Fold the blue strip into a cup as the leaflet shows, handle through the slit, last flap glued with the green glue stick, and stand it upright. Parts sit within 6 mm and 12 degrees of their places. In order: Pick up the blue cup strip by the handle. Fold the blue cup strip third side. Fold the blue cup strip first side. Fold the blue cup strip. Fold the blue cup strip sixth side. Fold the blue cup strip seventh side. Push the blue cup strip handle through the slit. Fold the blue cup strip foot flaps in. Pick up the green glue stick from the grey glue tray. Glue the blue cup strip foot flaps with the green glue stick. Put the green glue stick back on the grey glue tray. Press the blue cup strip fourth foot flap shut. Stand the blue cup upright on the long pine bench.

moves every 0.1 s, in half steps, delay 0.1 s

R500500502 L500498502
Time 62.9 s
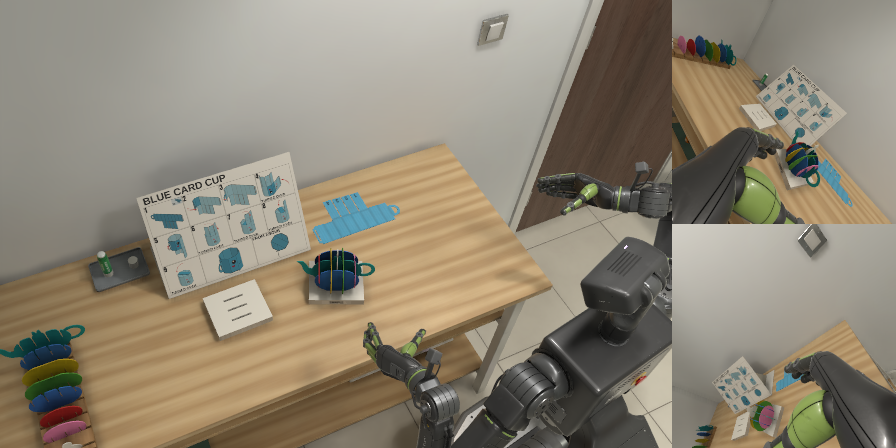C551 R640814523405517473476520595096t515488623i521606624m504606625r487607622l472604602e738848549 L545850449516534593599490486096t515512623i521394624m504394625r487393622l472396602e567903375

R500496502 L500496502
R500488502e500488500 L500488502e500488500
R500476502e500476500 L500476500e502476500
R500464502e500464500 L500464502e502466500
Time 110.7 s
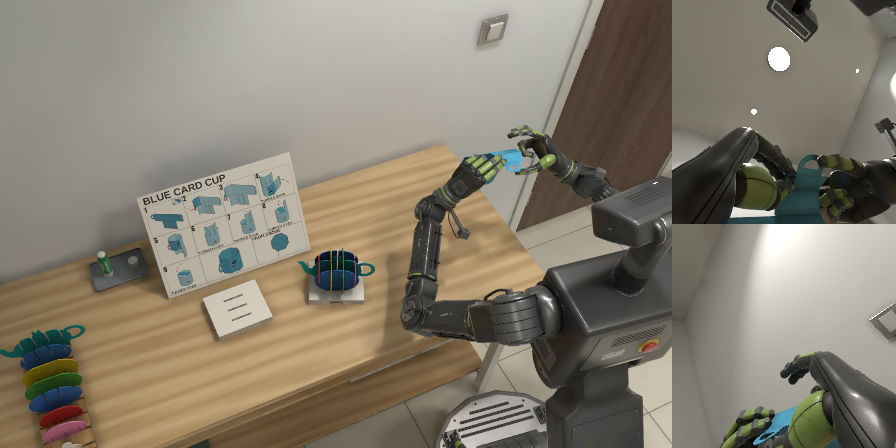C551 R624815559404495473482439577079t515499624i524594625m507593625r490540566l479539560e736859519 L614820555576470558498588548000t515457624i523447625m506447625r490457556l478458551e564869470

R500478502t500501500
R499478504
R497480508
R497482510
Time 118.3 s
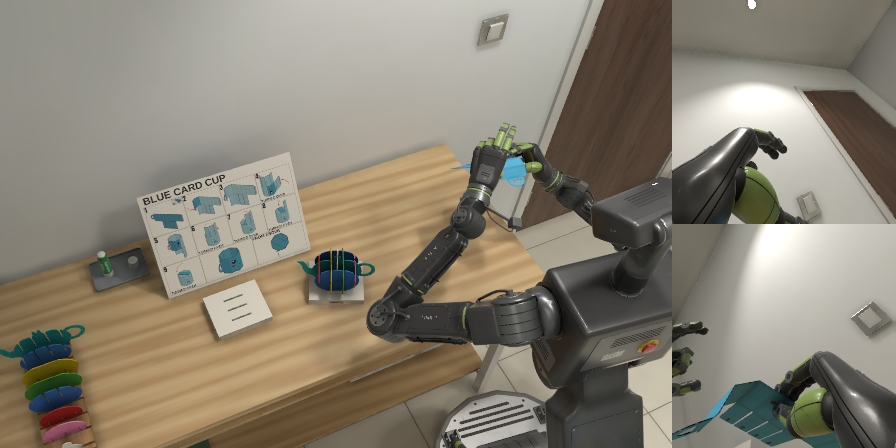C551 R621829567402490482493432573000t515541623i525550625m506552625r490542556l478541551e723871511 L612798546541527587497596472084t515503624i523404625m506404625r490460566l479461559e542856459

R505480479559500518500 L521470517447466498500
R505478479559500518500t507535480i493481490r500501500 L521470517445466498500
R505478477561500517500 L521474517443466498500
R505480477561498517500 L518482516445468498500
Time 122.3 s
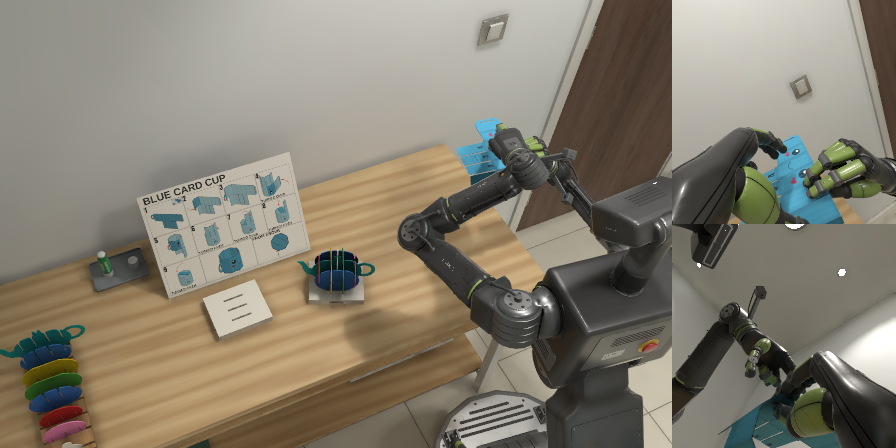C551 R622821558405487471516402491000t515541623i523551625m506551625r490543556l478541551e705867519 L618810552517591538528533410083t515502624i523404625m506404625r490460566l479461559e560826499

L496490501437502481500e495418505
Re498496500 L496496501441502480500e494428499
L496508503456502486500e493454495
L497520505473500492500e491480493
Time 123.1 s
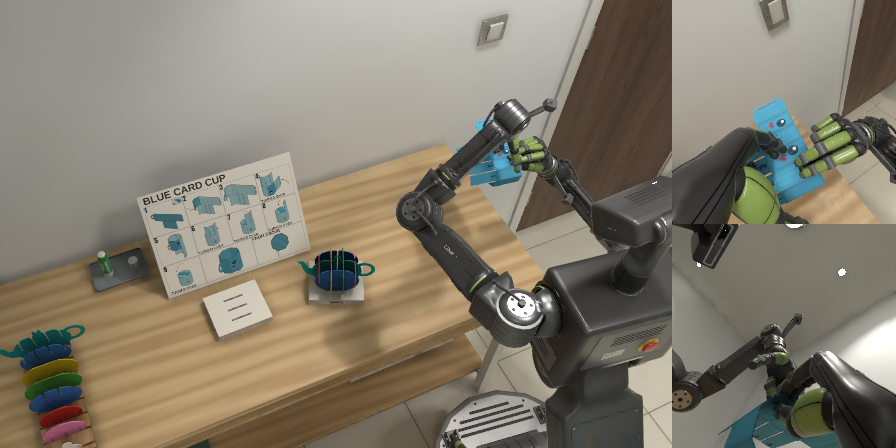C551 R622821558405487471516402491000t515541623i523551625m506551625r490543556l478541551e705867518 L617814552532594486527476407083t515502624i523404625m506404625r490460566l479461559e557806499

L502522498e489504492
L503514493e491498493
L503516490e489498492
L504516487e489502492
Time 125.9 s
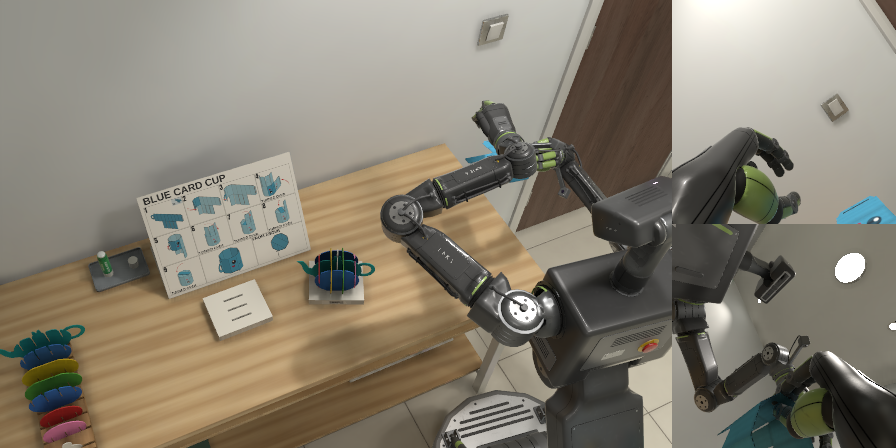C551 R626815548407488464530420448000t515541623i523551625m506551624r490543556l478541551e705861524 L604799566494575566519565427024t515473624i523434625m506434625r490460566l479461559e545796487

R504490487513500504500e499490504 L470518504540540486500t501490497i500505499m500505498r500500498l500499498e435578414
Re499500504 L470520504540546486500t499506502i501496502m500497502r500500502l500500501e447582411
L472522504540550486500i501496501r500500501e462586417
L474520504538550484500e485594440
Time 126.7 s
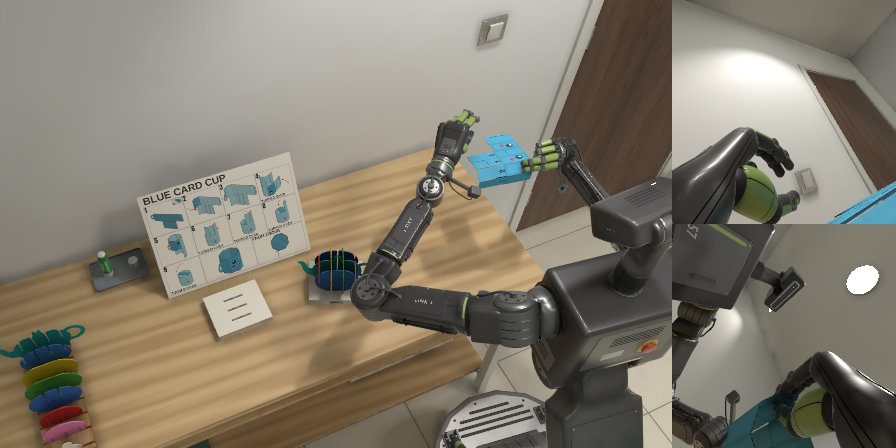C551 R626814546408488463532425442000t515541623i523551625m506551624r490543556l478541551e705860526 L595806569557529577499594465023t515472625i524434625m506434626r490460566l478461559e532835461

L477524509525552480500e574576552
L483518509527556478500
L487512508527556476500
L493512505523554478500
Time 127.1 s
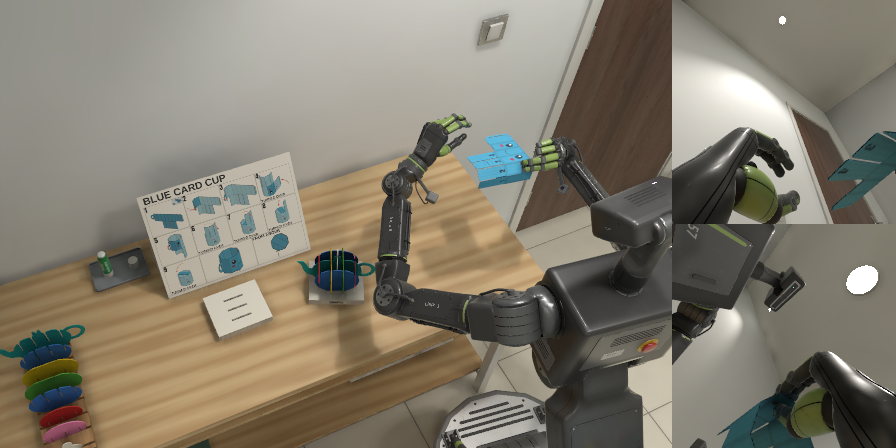C551 R626814546408488463532425442000t515541623i523551625m506551624r490543556l478541551e705860526 L591810571586506551503599483023t515472625i524434625m506434626r490460566l478461559e547852471

L498508502519548481500
L504506501516542484500
L511504494511530490500
L520502485505518495500
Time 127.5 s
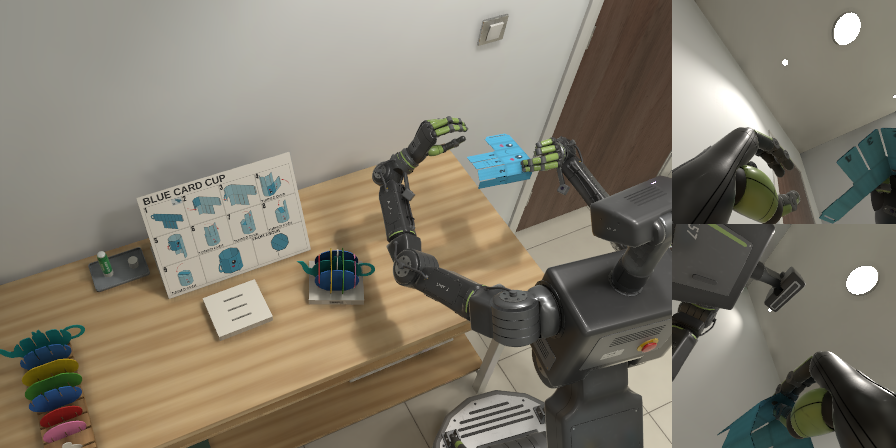C551 R627814546408488463533425442000t515541623i523551625m506551624r490543556l478541551e705860526 L590813571597488520514599494023t515472625i524434625m506434626r490460566l478461559e559847489

R501498496502500500500 L533500475
Rt505534481 L544500467
L545498465
L542498468
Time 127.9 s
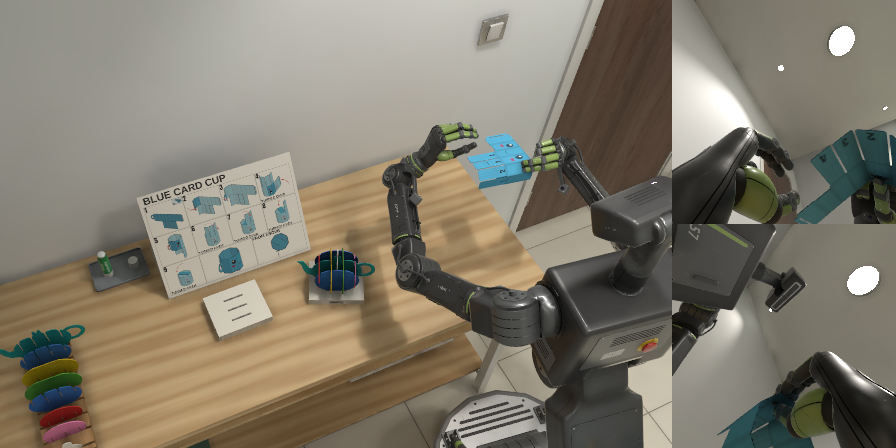C551 R627814546408489463532425442000t515541623i523551625m506551624r490543556l478541551e705860526 L598813565598486515515599495023t515472625i524434625m506434626r490460566l478461559e561850488

R502498500 L527498480
L511498492
L502498498
hold
L502500498t501498500m500501500
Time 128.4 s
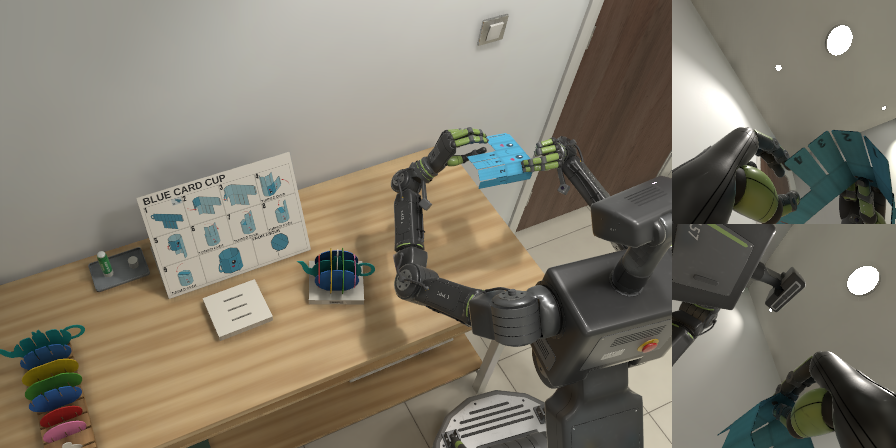C551 R627814546408489463532425442000t515541623i523551625m506551624r490543556l478541551e705859526 L602813562598486515515599495023t515472625i524434625m506434626r490460566l478461559e560855483

L510514499487502496500t500499500i500502500
L518528501477504491500
L527522502481504493500
L533508503490502497500
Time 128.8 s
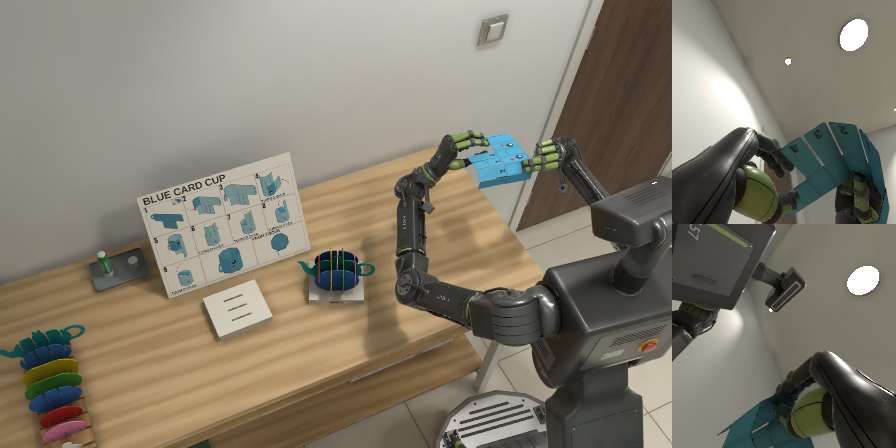C551 R627814546408489463532425442000t515541623i523551625m506551624r490543556l478541551e705859526 L604817562598484515518597484021t515471625i524435625m506435626r490460566l478461559e561857481

L537498505
L539494504
L526494500
hold
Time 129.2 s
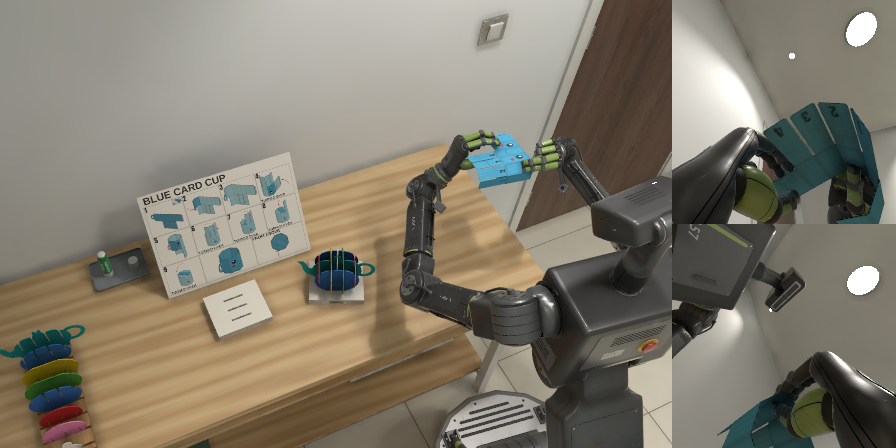C551 R627814546408489463532425442000t515541623i523551625m506551624r490543556l478541551e705859526 L612817563598484515518596481021t515471625i524436625m506435626r490460566l478461559e563859482

hold
Lt500495500i500505500m500506500
hold
Lt500495500i500505500m500506500
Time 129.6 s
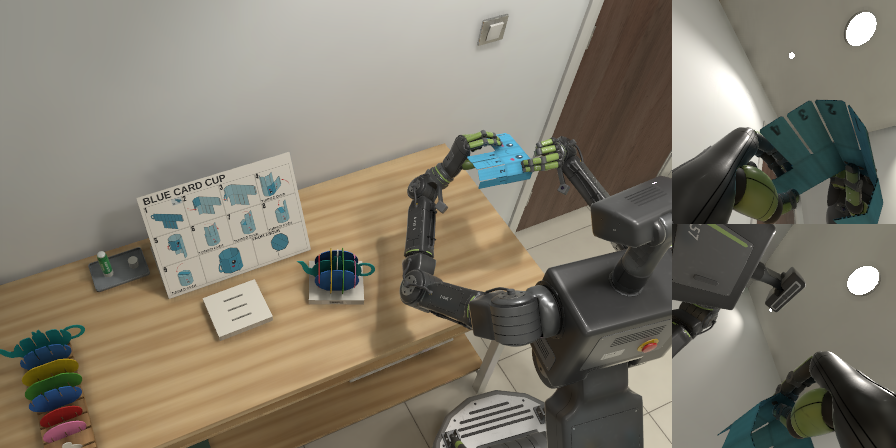C551 R627814546408489463532425442000t515541623i523551625m506551624r490543556l478541551e705859526 L612817563598484515519596481016t515469625i524438625m506438626r490460566l478461559e564859482

Lt500495500i500505500m500506500
Lt500495500i500505500m500506500
Lt500495500i500506500m500506500
Lt500495500i500506500m500505499
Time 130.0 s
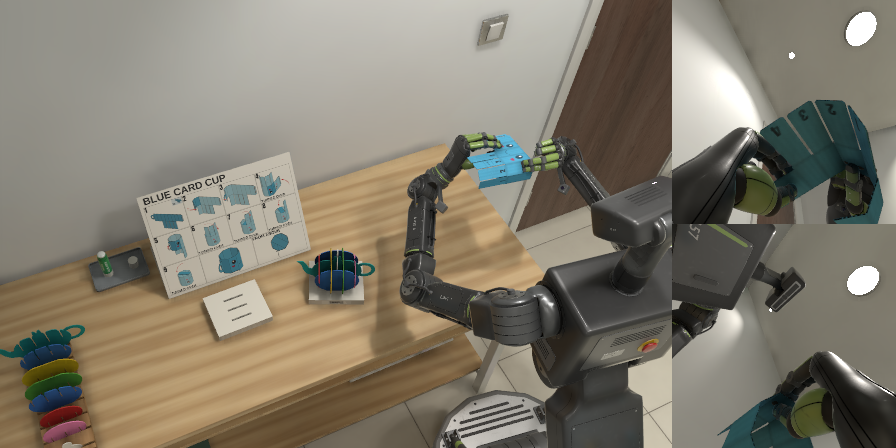C551 R627814546408489463532425442000t515541623i523551625m506551624r490543556l478541551e705859526 L612817563598484515518596481003t515463625i524444626m506446626r490460566l478461559e564859482

Lt500495500
Lt501488495i498506497m500506496r500500499
Lt503474488i496512494m499512493r500500497l501500497
Lt506463478i495517490m498518488
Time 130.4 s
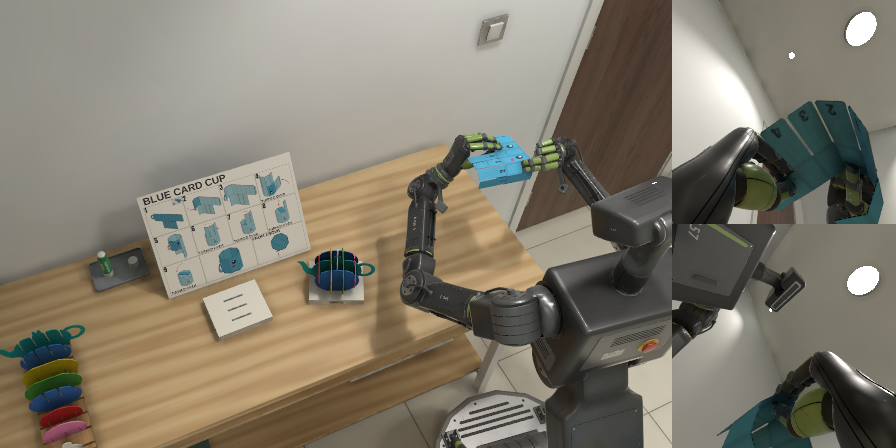C551 R627814546408489463532425442000t515541623i523551625m506551624r490543556l478541551e705859526 L612817563598484515518596481000t515460625i524448625m507448625r490460565l478461559e564859482

Lm497517489r500500497
Lt505465480i496518491m497518489r500500497l501499498
Ll501499498
Ri496480490 Lr500500497l500500498
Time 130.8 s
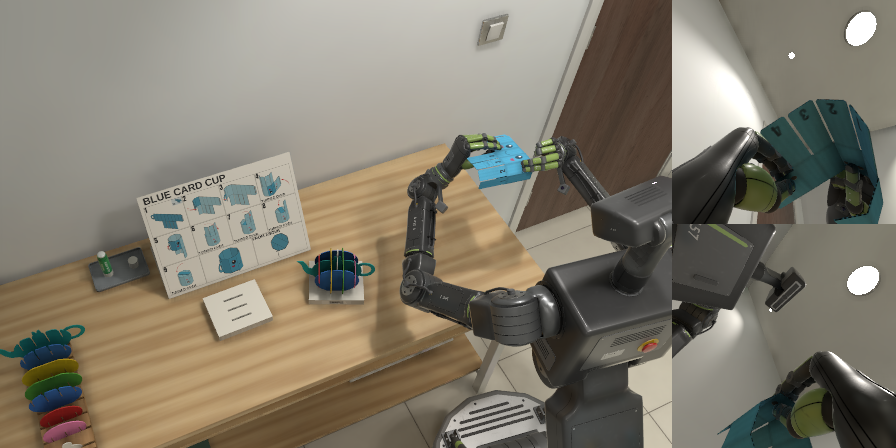C551 R627814546408489463532425442000t515541623i523551625m506551624r490543556l478541551e705859526 L612817563598484515518596481000t515458624i523448625m506449625r490460561l479460556e564859482

Ll500500498
Lr500499497l500500498
Rt504528487i497484492m499487493
Rt501511496i499494497m500495497 Ll500499498
Rt500499500i500501500m500501500
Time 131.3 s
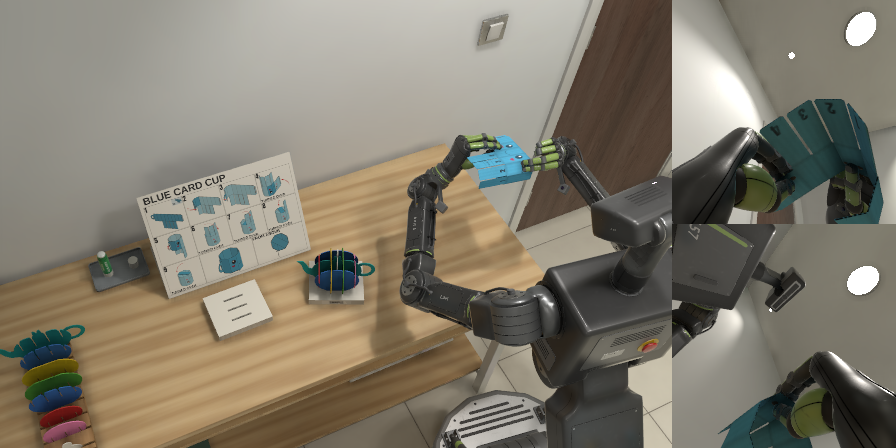C551 R627814546408489463532425442000t514541623i522551625m506551625r490543556l478541551e705859526 L612817563598484515518596481000t515458624i522448625m506449625r490460558l479460553e564859482

Rt500498500i500503500m501503500 Lr500499499
Rt500496500i500504500m500505500
Rt500489500i500512499m500513500r500499504l501498502
Rt501488500i501512500m500510500l501498505 Lr499499499l500499499
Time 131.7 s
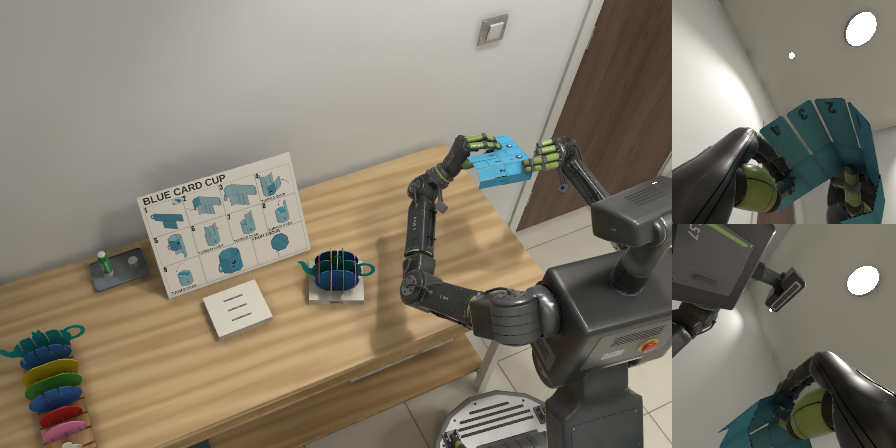C551 R627814546408489463532425442001t514538624i522554625m506554625r490543556l478541551e705859526 L612817563598484515519596481000t515458624i522448625m506449625r490459557l478459551e564859482

Rt501493500i501508500r500497504l500499504 L502496498
Rm500502501r500499505l500500503
Rr500499505l500500502
R502498498r500500504
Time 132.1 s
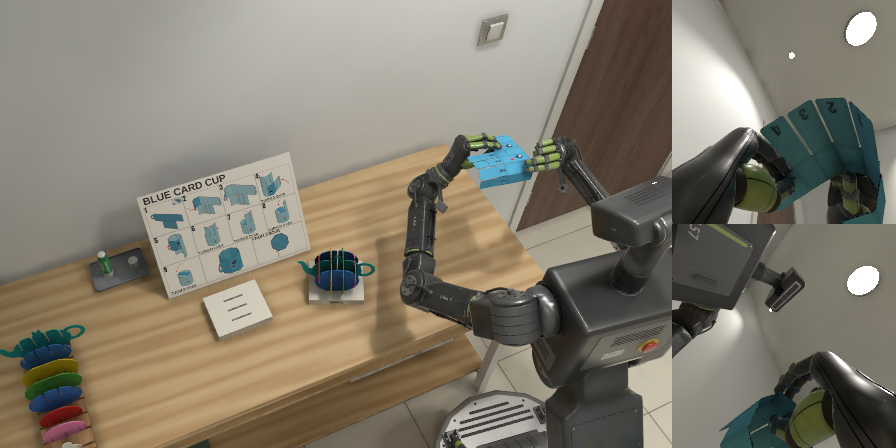C551 R627814546408489463532425442022t515528624i523565625m506564625r490540561l478540555e705859526 L612817563598484515518596481000t515458624i522448625m506449625r490458556l478458551e564859482

R512500502l500500502
R527500508r500500501
R538502513r500500501l501500502
R542502514498500500500m500501499
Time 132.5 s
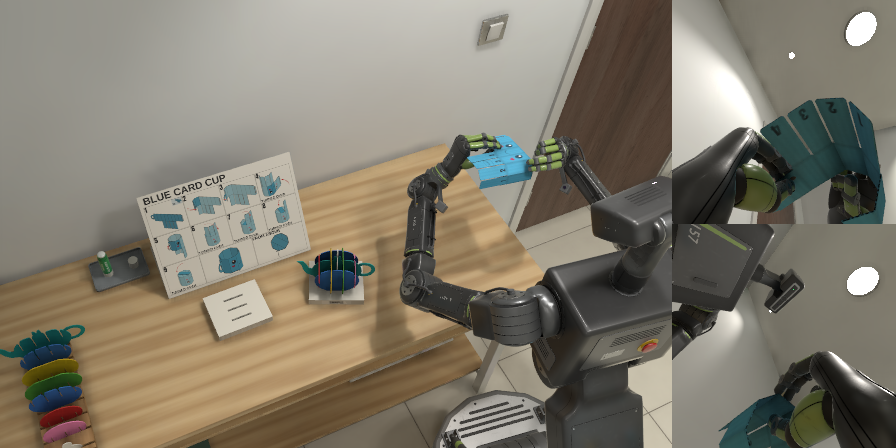C551 R629814547408489463532425442022t515528624i523565625m506565626r490540565l478539558e706859526 L612817563598484515519596481000t515458624i522448625m506449625r490458556l478458551e564859482

R527502516481500495500
R509502519464500489500m500501500l500500501 Lt504466481r500499500
R501500518456500486500
R499500518453502485500
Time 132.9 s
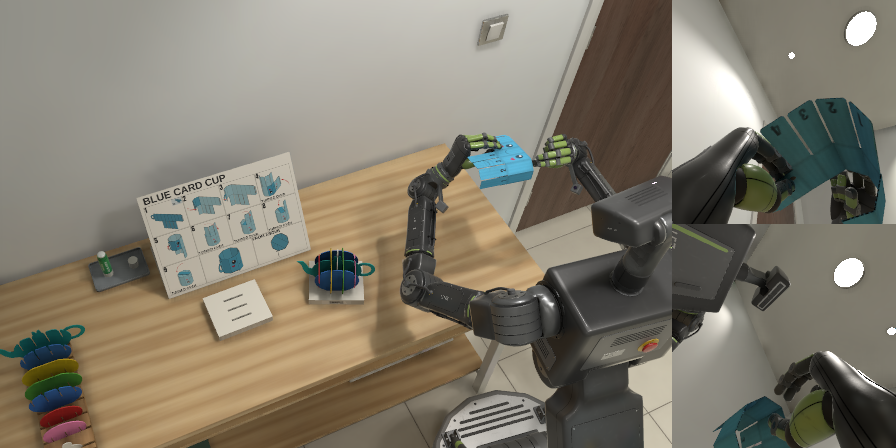C551 R635815551407488465529417452022t515528624i523565625m506566625r490540566l479539559e711861524 L612817563598484515518596481000t514458624i522448625m506449625r490458556l478458551e564859482

R499500518454502487500
R499500518454502487500
R499500520453502485500
R499500520454502487500
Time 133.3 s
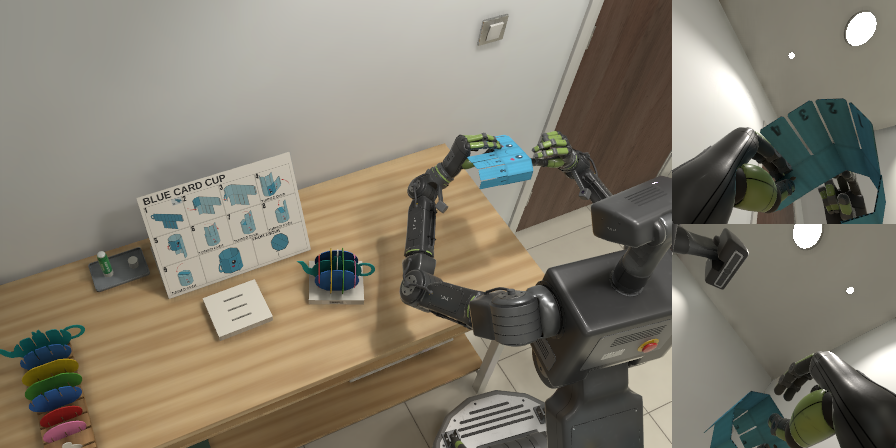C551 R635815556405486470519403485023t515528624i523565625m506566625r490540566l478539560e716865520 L612817563598484515518596481000t514458624i522448625m506449625r490457556l478458551e564859482

R501500518454502487500e523514480
R500500516456502486500
R499498510473502492500
R500498502
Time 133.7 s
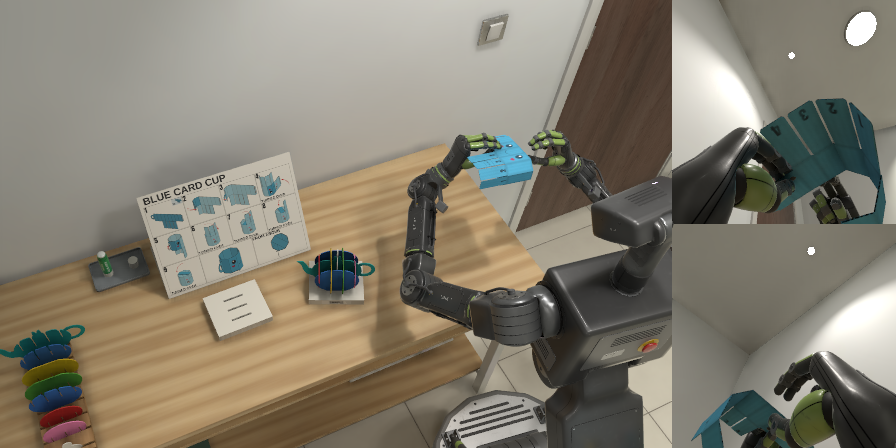C551 R634815561404488476508402519023t515528624i523565625m506566625r490540566l478539560e722868516 L612817563598484515518596481000t514458624i522448625m506449625r490457556l478458551e564859482

hold
hold
R488498498494498499500t500499500i500501500
R473498496490496497500t500505499i500498499m500497499r500500499l501500499
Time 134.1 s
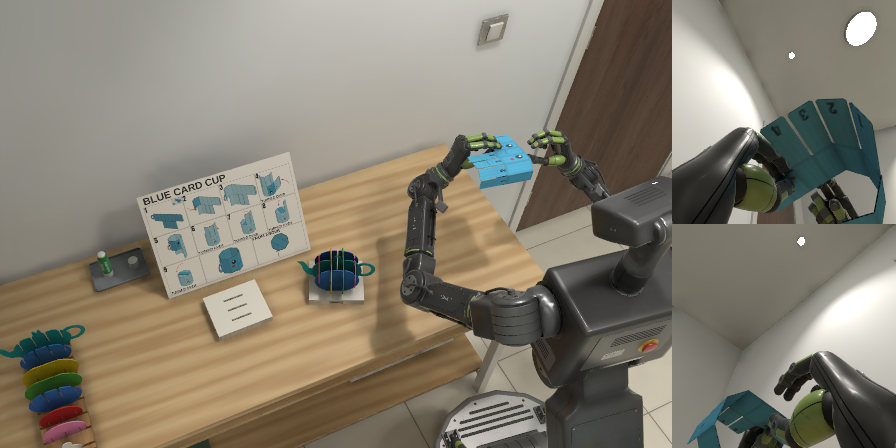C551 R634816562404488477507403523023t515528624i523565625m506566625r490540566l478539560e723868515 L612817563598484515518596481000t514458624i522448625m506449625r490457556l478458551e564859482

R469496492t500499500i500501500m500499500r500500499l501500500
R471494492498500498500t500507499i500496500m500496499l500500499
R472494490t501515496i499493498m500493497r500500497l500500497
R474494490t502520493i499489497m500490496
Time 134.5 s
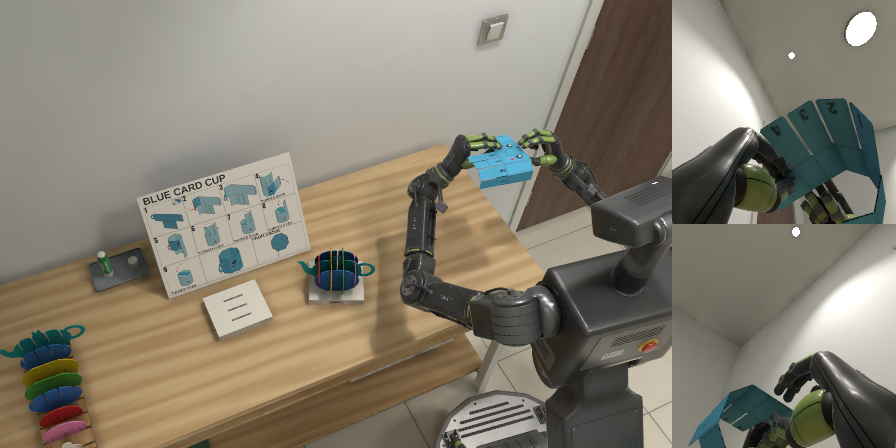C551 R627815561404488476505404528016t515532623i523563625m506563625r490540565l479539559e720868516 L612817563598484515518596481000t514458624i522448625m506449625r490457556l478458551e564859482

R485496492t500493502i500503501m500503501r500500501l500500501
R495498497t499486504m500507503r500500502l500500502
Rt498484505i501508502m500508503r500500502
Rt499501501i501497500m500497501r500500501l501500501
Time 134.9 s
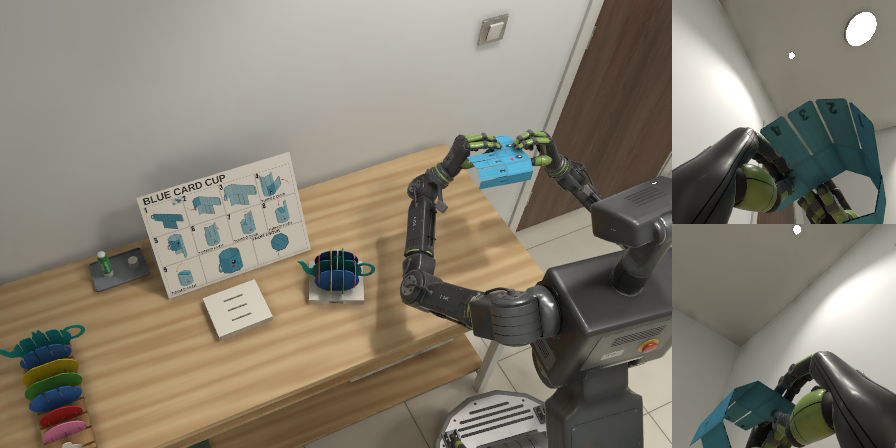C551 R624815560404488476505404528017t515532624i523563625m506564625r490540565l478539559e718868517 L612817563598484515518596481000t514458624i522448625m506449625r490457556l478458551e564859482

Rm500496500
Rt500508500i500495500m500495500
Rt500505500i500496500m500495500
Rt500504500i500496500m500495500
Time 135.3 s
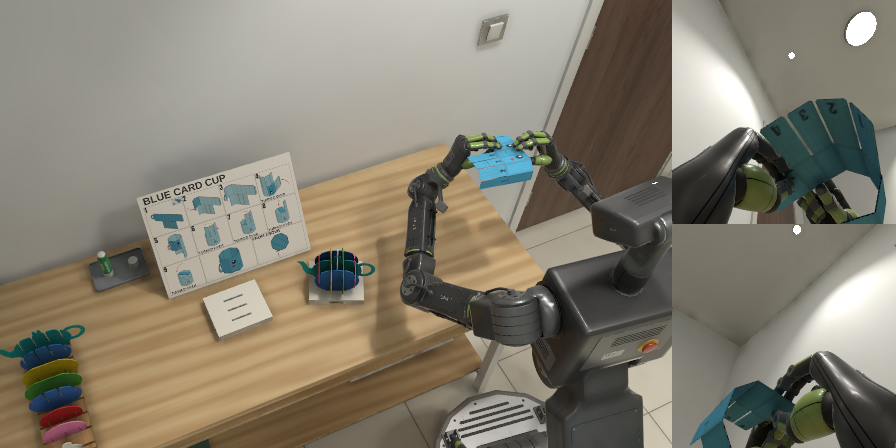C551 R624815560404488476505404528009t515535625i524560625m506560625r490540566l479539559e718868517 L612817563598484515518596481000t514458624i522448625m506449625r490457556l478458551e564859482

Rt500505500i500495500m500495500
Rt500505500i500495500m500495500
Rt500505500i500495500m500495500
Rt501507498i499497499m500497498
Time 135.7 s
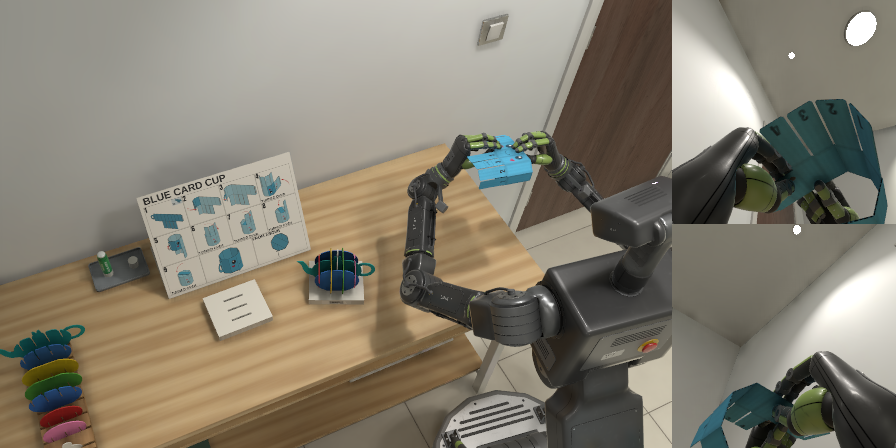C551 R625815560404488476505404528000t515540625i524554626m506555626r490540566l479539559e718868517 L612817563598484515518596481000t514458624i522448625m506449625r490457556l478458551e564859482

Rt503521491i497491496m499491494r500501498l500500498
Rt505534481i496486492m499485490r500500497
Rt505536479i496483491m498482489r500500497l500500497
Ri495482491m500481489r500500497
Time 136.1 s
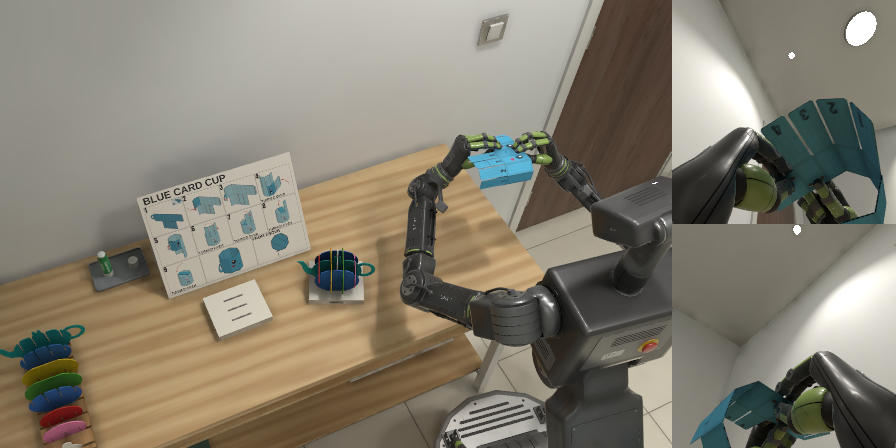C551 R624815560404488476505404528000t515544624i524553625m503554625r490540564l479539557e718868517 L612817563598484515518596481000t514458624i522448625m506449625r490457556l478458551e564859482

Rr500500497l501501498
Ri498480491r500500497l501501498 Lt502473487i498514494m499514493
Ri494483492r500500497l501501498 Lt500491497i500505498m500505498
Lt500501500i499499500m500499500
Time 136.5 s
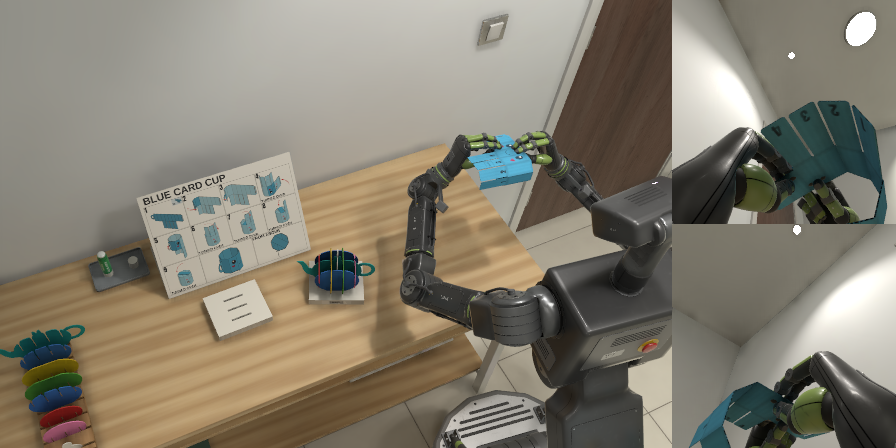C551 R624815560404488476505404528000t515544624i523553625m506554625r490540560l479540555e718868517 L612817563598484515518596481000t514458624i523448625m506448625r490457556l478458551e564859482

Ri498481490r500501497l500500498 Lt500503500i499497500m499497500
Ri501479490m499483490l500500498 Lt500504500i499495500m500495500
Lt501511500i500488500m500487500r500502503l500502504
Rt503534480i497480490r499501499l500501499 Lt501511500i501490500m500490500r500503504l500501503
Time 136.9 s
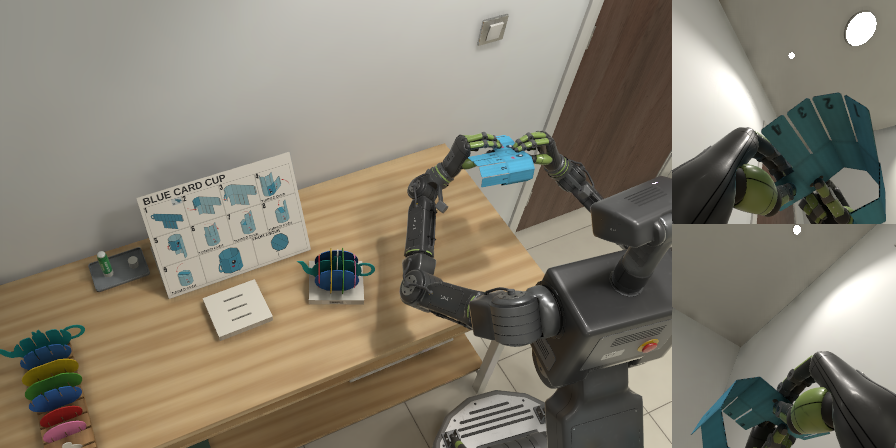C551 R624815560404488476505404528000t516544624i523554625m506553625r490541557l479540552e718868517 L612817563598484515518596481004t514463624i522444625m506444625r490457556l478458551e564859482

Lt501507500r500502506l501502505
Lt500502500
Ri496481491r500501499l500501499 Lt500499500l500500502
L497498496t500505500i501494500m500494500r500500502l500500502
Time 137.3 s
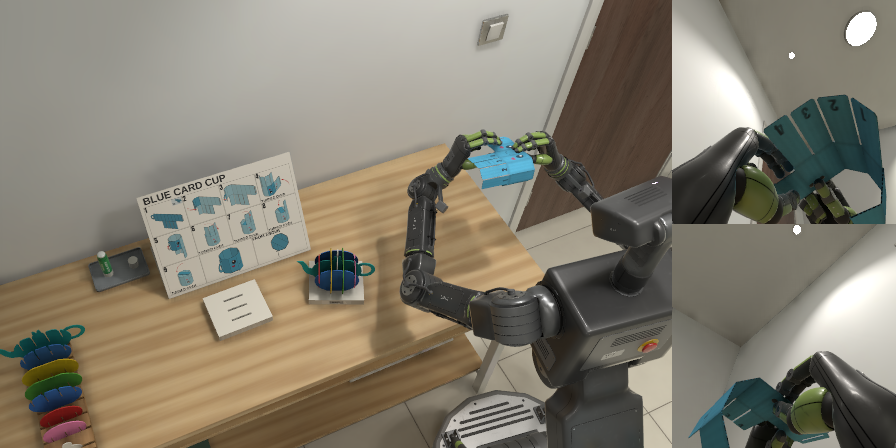C551 R624815560404488476505404528000t516544624i523554625m506553625r490542557l478541551e718868517 L612817563598484515518596481021t515472624i523435625m506436625r490460562l479461556e564859482

L477502493t500517500i501482500m500482500r500500502
L456502492t500529500i500472500m500472500r500500502
L450486501t500525500i500476500m500475500r500500502l501500502
L457464510
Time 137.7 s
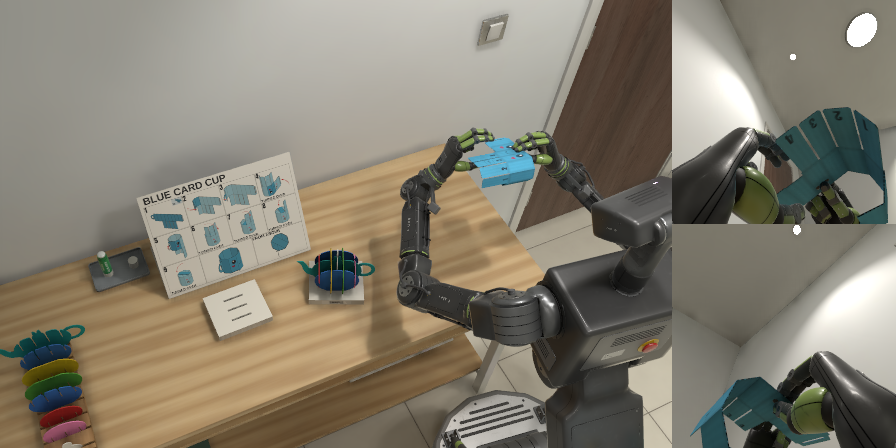C551 R625815560404488476505404528000t516544624i522554625m505553625r490542556l478542551e718868517 L606818563598484515519596481065t515493625i524413626m506413626r490460565l478461558e562859481

Rt502533481i497480490r500501500 L467446521
L477436524498498500500
L492438513491486505500
Ri495482491 L502450500484470512500
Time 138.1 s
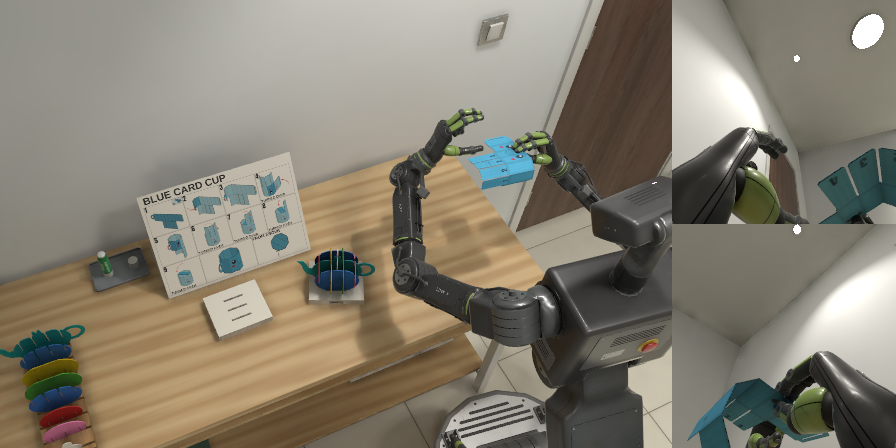C551 R624815560404488476505404528000t516543624i524553625m506553625r490543556l478542551e718868517 L599806568597485517518596480083t515502624i524405625m506404625r490460566l479461559e559851485

L508464487476456518500
Rt501534480i495484492 L513470480471448520500
L521474475467448521500
L527474474467448521500
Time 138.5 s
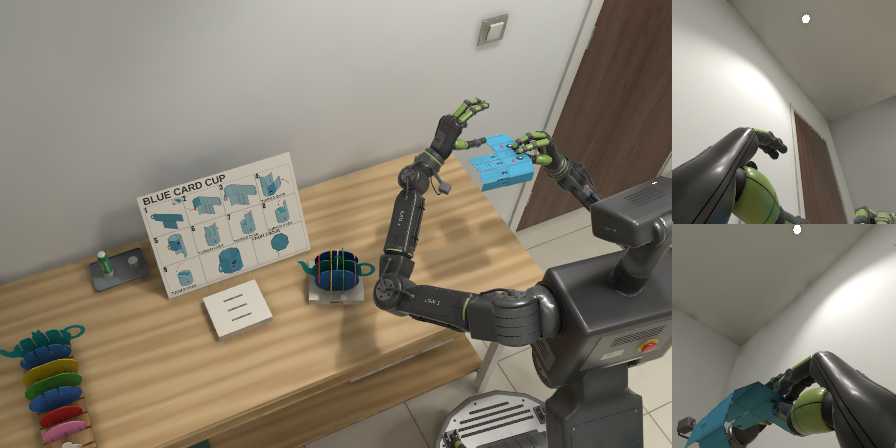C551 R624815560404488476505404528000t515543624i526552625m506553625r490543556l478542551e718868516 L601800567588505548513593466083t515502624i524404625m506404625r490460566l479461559e546850473

L530472473466450519500
L527474476466452517500e438358479
L523478478466454517500e468370501
L527482478462458520500e491378520
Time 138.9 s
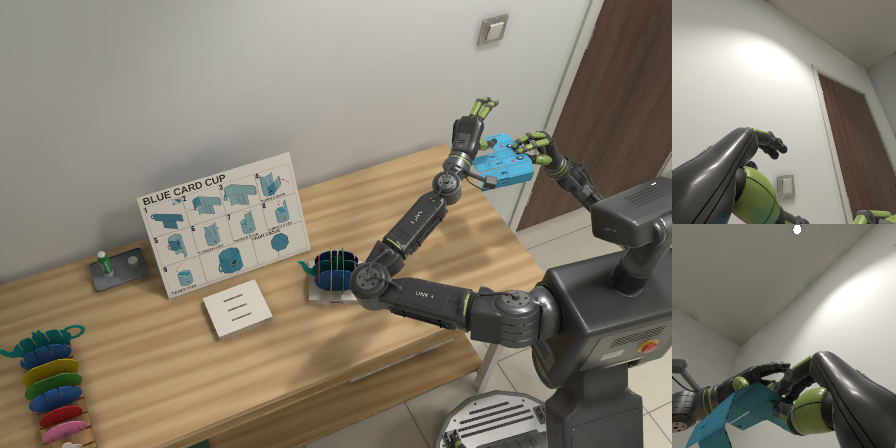C551 R624815560404488476505404528000t515543624i526552625m506553625r490543556l478542551e718868517 L606796563563531571516584449083t515502624i524404625m506404625r490460566l479461559e530827464

Re498498502 L529480478459460522500e510384539
L531478477459464524500
R502502498507500503500 L533480479459466526500
R497512492525500508500 L532484481461470526500
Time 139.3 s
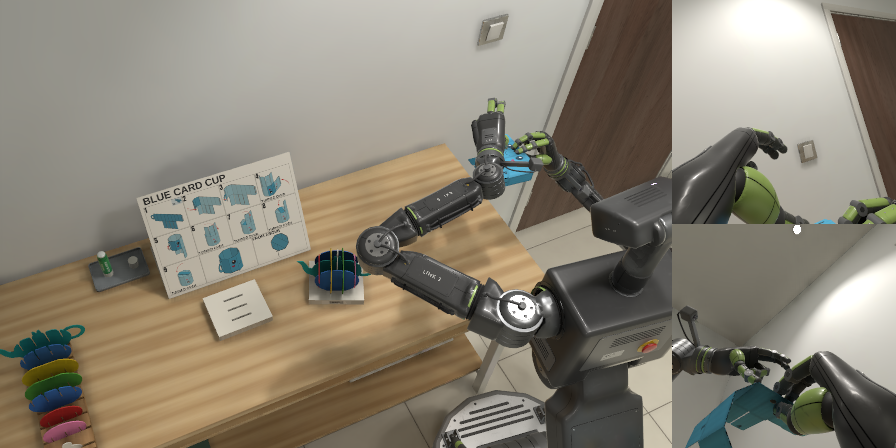C551 R624815560404488476505404528000t515543624i526552625m506553625r490543556l478542551e718868517 L611793558535561571520570431083t515502624i524404625m506404625r490460566l479461559e532803471

R492522489542498512500 L528492482463472524500
R490526487551498515500 L522504485472478518500
R490524487546500513500 L516518488482486513500
R495514491525500506500 L509538493e514496514
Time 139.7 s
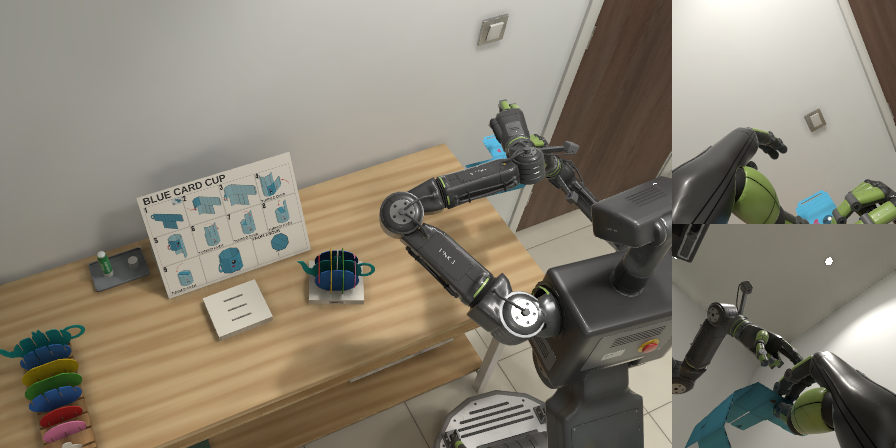C551 R623820558405487471515401497000t515543624i526552625m506553625r490543556l478542551e710867519 L615794555512580559523556420083t515502624i524404625m506404625r490460566l479461559e543787482

L503552495498498502500
L501562496
R500498498500500500500 L502558498
Rt503535480i493484492m499482489 L500532500
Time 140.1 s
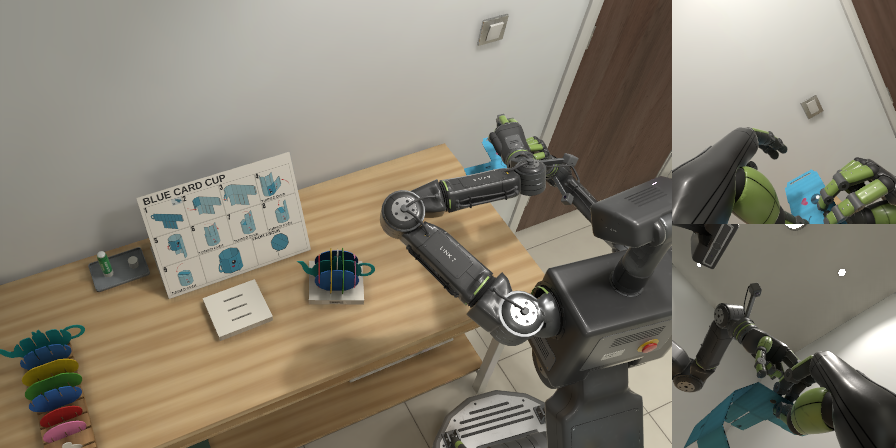C551 R622821557405487471516402491000t515543624i526552625m506553625r490543556l478542551e708866520 L616806554509581557524554419083t515502624i524404625m506404625r490460566l479461559e544789484

hold
hold
hold
hold
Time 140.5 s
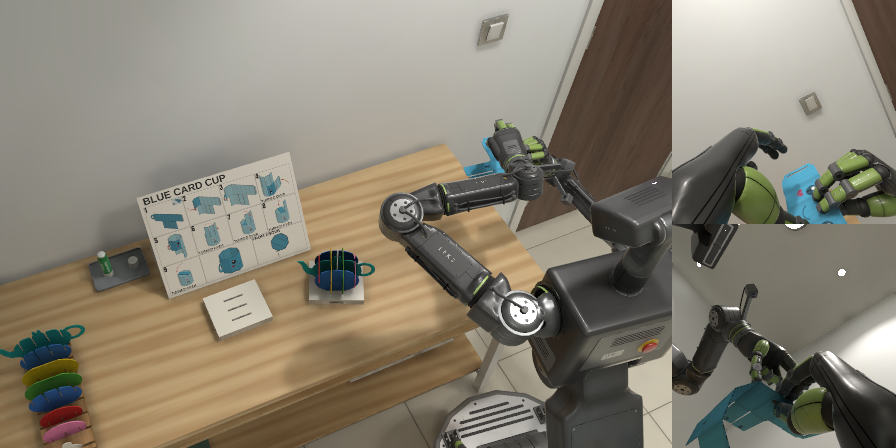C551 R622821558405487471516402491000t515543624i523553625m506553625r490543556l478542551e707866520 L616809554509581558524554419083t515502624i524404625m506404625r490460566l479461559e543792485

L503518495506498499500
L507534495510494501500
L506534497508496501500
L504524499e501510504
